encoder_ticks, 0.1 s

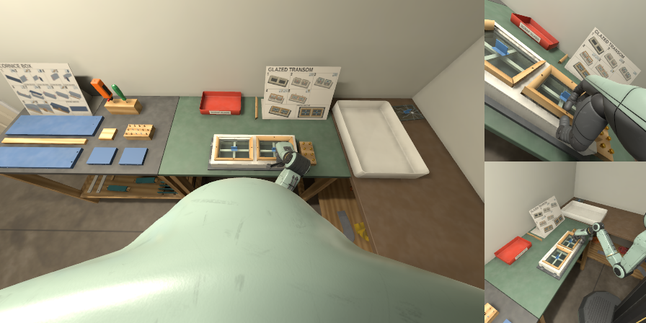R joints 35 -1 120 22 -82 -30, 506 -186 72, 9 -1 -100, 100 -2 9, 5, tips 22 38 128, 24 70 131, 8 53 77, -14 51 67. Torso joints 693. Base. Head 0 62. Camera 94 0 814, 47 0 -88, 0 -100 0
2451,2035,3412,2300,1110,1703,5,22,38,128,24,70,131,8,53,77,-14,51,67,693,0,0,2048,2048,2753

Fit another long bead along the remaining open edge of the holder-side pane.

2448,2032,3398,2299,1129,1697,0,22,42,127,25,66,128,8,53,76,-14,51,67,693,0,0,2048,2048,2753
